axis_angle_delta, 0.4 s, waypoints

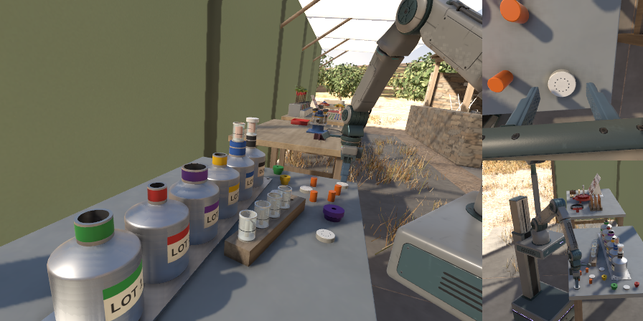R 547 -220 44, 1 0 -100, 59 -81 1, 63. Base. Camera 16 622 338, 79 -55 -27, -56 -83 6

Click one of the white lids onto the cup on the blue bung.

position: 0.0 0.1 -2.9; rotation: -0.87 0.49 0.00 0.4
base: 0.0 0.0 0.0
